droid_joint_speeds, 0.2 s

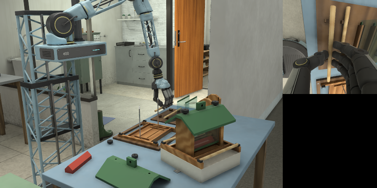R joints -70 62 -12 111 15 0 43, 400 496 67, 21 3 -98, 97 12 21, 5, tips 0 -14 175, 30 14 178, 0 14 178, -30 14 178. Torso joints 737. Base. Camera 1483 -933 609, -65 72 -25, 75 66 -3

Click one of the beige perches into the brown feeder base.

[0.30, -0.19, 0.11, 0.47, -0.13, -0.34, -0.15, 1.00, 0.000, 0.000, 0.000, 0.000, 0.000, 0.000, 0.000, 0.000, 0.000, 0.000, 0.000, 0.000, -0.001, 0.000, 0.000, 0.00]
